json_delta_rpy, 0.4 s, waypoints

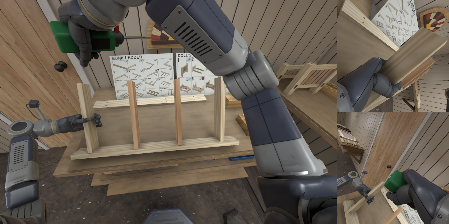R 426 180 1278, 16 38 -91, 71 60 37, 0, tips 19 35 124, 21 48 114, 4 35 105, -10 37 108, -24 53 105. L 489 293 989, -20 -98 9, -84 22 49, 21, tips 26 -28 121, 20 -72 122, 4 -58 120, -13 -72 122, -28 -88 109. Base. Head -4 45. Camera 116 -2 1394, 70 -5 -71, -7 -100 0

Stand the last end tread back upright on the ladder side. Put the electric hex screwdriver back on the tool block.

{"right": {"position": {"x": 41.2, "y": -65.6, "z": 58.9}, "rotation": {"roll": 8.8, "pitch": 2.6, "yaw": -14.1}, "thumb": {"thumb_x": -4.0, "thumb_y": 19.1, "thumb_z": -5.8}, "index": {"index_x": -1.8, "index_y": -14.2, "index_z": -8.5}, "middle": {"middle_x": -0.3, "middle_y": -2.2, "middle_z": -1.1}, "ring": {"ring_x": -0.8, "ring_y": -5.3, "ring_z": -3.4}, "little": {"little_x": 1.5, "little_y": -4.4, "little_z": -1.6}}, "left": {"position": {"x": -43.0, "y": -4.3, "z": 8.5}, "rotation": {"roll": 1.0, "pitch": -15.5, "yaw": -0.2}, "grip": 0.07, "thumb": {"thumb_x": -0.7, "thumb_y": -45.1, "thumb_z": -24.0}, "index": {"index_x": 0.4, "index_y": 22.9, "index_z": -5.1}, "middle": {"middle_x": 0.3, "middle_y": 0.8, "middle_z": 0.0}, "ring": {"ring_x": 0.1, "ring_y": 2.7, "ring_z": -0.5}, "little": {"little_x": 1.1, "little_y": 3.1, "little_z": 0.9}}}
